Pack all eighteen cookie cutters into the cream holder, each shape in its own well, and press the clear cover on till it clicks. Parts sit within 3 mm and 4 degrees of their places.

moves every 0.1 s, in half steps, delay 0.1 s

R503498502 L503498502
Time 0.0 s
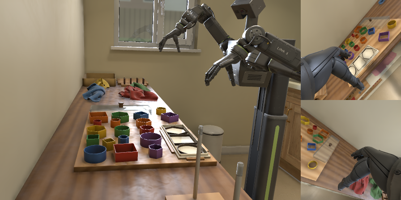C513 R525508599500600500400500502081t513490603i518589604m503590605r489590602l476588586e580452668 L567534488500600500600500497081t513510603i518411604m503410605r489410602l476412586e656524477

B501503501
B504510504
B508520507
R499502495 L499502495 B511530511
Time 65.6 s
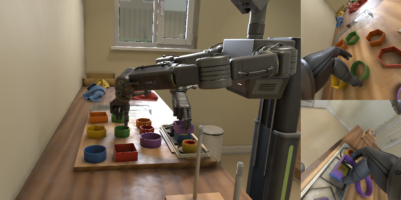C513 R533572478500600500517500401057t512504605i520573605m505573605r491536547l482535543e521527574 L475575489500600500541500409075t512504604i520417606m505417605r491466555l481466549e547517432

R502514500 L499542504
R502520500 L499542504t500497500i500502500m500502500l501501501
R504526501 L501534502t500492500i500507500m500508500
R503532503t501513500 L503522503t500488500i500511500m500512500
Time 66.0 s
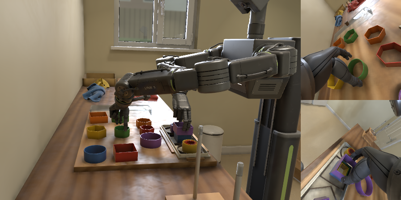C513 R533574478498600500516501401057t512504605i520573605m505573605r491536547l482535543e521528574 L475580489500600500541500409074t512504605i520418606m505418605r491466555l482466549e546521433

R503534503 Lt500489500i500510500m500512500
R501532502e503510497 Lt500498500i500500499m500501500
R502526500e501504496 L502502500t501494500i499500500m500501499r500500499l500500499
R502520500t501510500i500496500m500495499e501504496 Lt501488500i499502500m500503499r500500497l500500498
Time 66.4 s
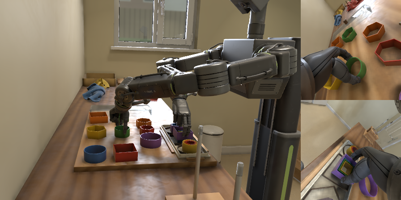C513 R533579478498600500516501401057t512504605i520573605m505573605r491536547l482535543e522531574 L475583489500600500541500409057t512496605i520426605m505427606r491466555l482467550e546522434

R502514500t500503500i500499500m500498500e502508500 Li500504501m500505500l501500498
R501508502t500499500i500501500m500501500 L501498502t500488499i500507500m500508499l501500498
R501504502t500499500i500501500m500501500 L503490503r500500498l501500498
R501500502t500498500i500502500m500502500 L503478503r500500498
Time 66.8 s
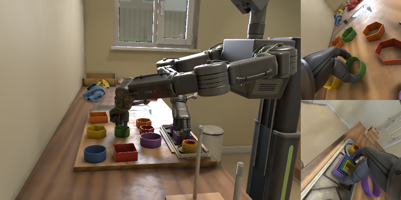C513 R533582478497600500516501401059t512503605i520574605m505574605r491536547l482535543e522531574 L474583489500600500541500409055t513494605i520426606m505426605r491466553l482467548e546523434

R501492502t500498500i500503500m500502500 L502458500t501487500r500500498l500500498
R502478500t500495500i500506500m500507500r500499501l500499501 L504442499m500506500r500500498l500500498
R502460500t500496500m500506500r500498503 L523442489e511462472
R503448505r500499505l500499503 L547452479r500499498l500499498
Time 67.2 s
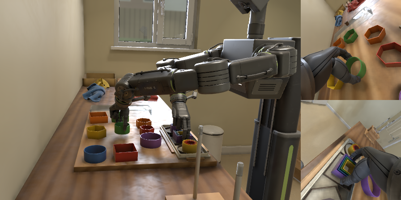C513 R533581478498600500516501401065t512500605i520578605m505577605r491536547l482535543e522531574 L474578489500600500541500409055t512494605i520427605m505427605r492466550l482467545e546520433

R503450528502506500500r500499504 L576464462
R504460557500510500500t500502500i500498500m500497500r500500506l501499506 L597472451
R496470594500516500500t500503500m500498500r500500504 L612476442m500507499r500499499l500499499
R484478620500518498500t500508501i500496501m500496500r500500501l501500502 L619480440
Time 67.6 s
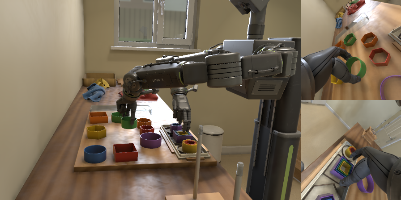C513 R533574481497600501514501401071t512498605i520580605m505581605r492534553l482533546e521528578 L484572484499600500542500409055t513494605i520426605m505427605r492465549l482466544e553514422

R452486622500520498500t501500500i500499500m500499500r500500501l500500501e522482623 L623486441e596482415
R420492603500522498500t500504500i500498500m500497500r500499500e523482603 L623490439
R390500558500522498500t500498499i500501499m500501500r500500501e513486553 L623494439t500487499r500499499
R375508513500522498500m500501500e501496504 L624500437
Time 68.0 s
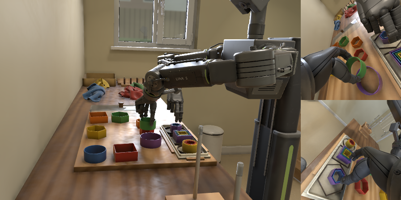C513 R527571499498600500503500400063t513502605i520577606m505578605r492534555l482533549e523525596 L502569474499600500542501409055t513494605i520426605m506427605r492465548l482465543e568511408

R376512476499522498500e490500466 L622502436
R389514459499522498500e485506445 L622506436
R412514459500520500500 L614508443
R437514465500516500500 L602510450
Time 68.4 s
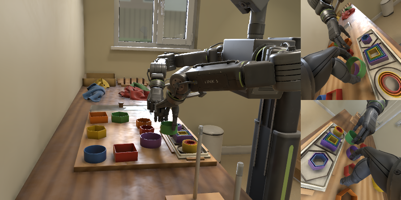C513 R508573498500600500491500400065t513500604i520578605m505579605r492534555l482533550e523525595 L521569464499600500542501409055t512494605i520426605m506427605r492464547l482465543e587511398

R464510478 L582512461
L561512472
R495502497 L537508483
R498500500500502502500
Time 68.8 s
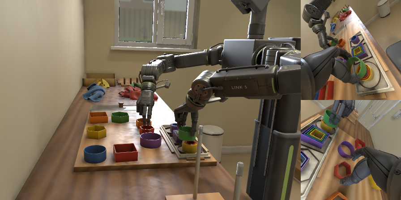C513 R500575494501600500484501401066t513500604i520579605m505579605r492534555l482533550e522526589 L535571457499600500541501409055t512494605i520426605m506427605r492464547l482465543e603512394

L509502498
hold
hold
hold
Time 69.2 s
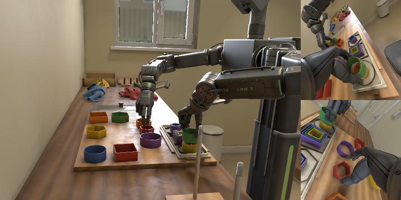C513 R499575494500600500484500401066t513500604i520579605m505579605r492534555l482533550e522526588 L537572455500600500541500409055t512494605i520426605m506427605r492464547l482465543e606512394

R501514502498498500500 L501502502498500501500
R500530502498496500500 L500506502
R500542502 L500514502498500501500
R501544502t500504500i500496500m500497500 L502520500
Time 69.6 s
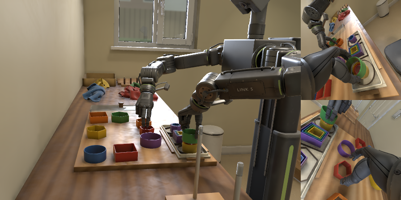C513 R499577493500600500485500401066t513500604i520579605m505579605r492534555l482533550e522527588 L537573455500600500541500409055t512494605i520426605m506427605r492464547l482465543e606513394

R501534502t500510500i500490500m500492500 L502526500
R503524503t500513500i500487500m500488500 L504530501
Rt500506500i500494500m500488500 L503532503
Rt500499500i500499500m500495500 L501532502
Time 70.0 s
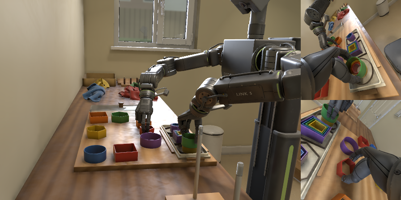C513 R499583493500600500485500401049t512508604i520570605m505570605r492534555l482533550e523530588 L537577455499600499541500409055t512494605i520426605m506427605r492464547l482465543e605513394

R501504502t500505500i500498500m500500499 L501526502
Rt501511500i500496500m500499499r500500498l500500499 L501520502t501491500i500504500m500505500
Rt501516499i499494500m500497499l501500498 L501512502t500497500i500501500m500502500
R502498500t501514499r500500497 L502508500t500501500i500499500m500499500
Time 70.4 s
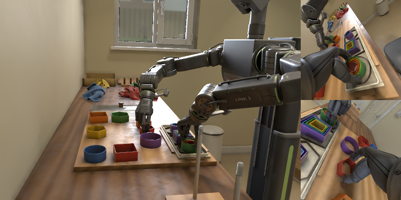C513 R499583494500600500485500401048t513508604i520569605m505570605r492534555l482533549e523531588 L537581455499600499541500409055t512494605i520426605m506427605r492464547l482465543e604514395

R502490500i499493500m500494500l501500498 Lt500501500i500499500m500499500
R502478500r500500498l500500498 Lt500502500i500498500m500498500
R501458502i500492499m500494499r500500498l500500498 L501490502t500502500i500497500m500497500
R507442504 L501478502t500506500i500494500m500494500r500501501l500500501
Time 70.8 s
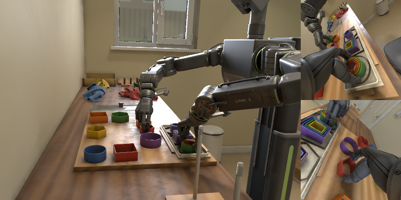C513 R499582493500600500485500401048t513509604i520569605m505569606r492534552l482533547e523530588 L537582455499600499541500409060t512497605i520424605m506425605r492464547l482465543e603515395

R526440511500504500500r500500498l500500498 L503460503t500506500m500494500r500500503l501502502
R553450518500510500500e500470531 L498448501r500501503l500502504
R588462529500516500500r500500498l500501498 L476448496500502500500r500503504l500501503
R614474538500520500500 L447456488500506500500t500503500i500497500m500497500r500502505l500500502
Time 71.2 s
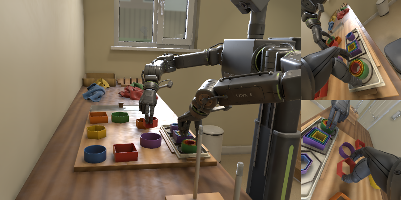C513 R504573495500600500482500402048t513509605i520569605m505569605r492534550l482533545e522526590 L537576455499600499541500409071t512503605i520419605m506419605r492465550l482467546e605514394

R624486540500522500500 L412470479500508500500t500506499i500494500m500494500l500500501e427486510
R618496539500522500500i499493500r500501499l500501499 L383478472500510500500r500499503l500500501
R597504531500520498500 L364486467500512500500r500500501l500500501
R574508525500518498500 L356490465500512502500r500500501l500500501
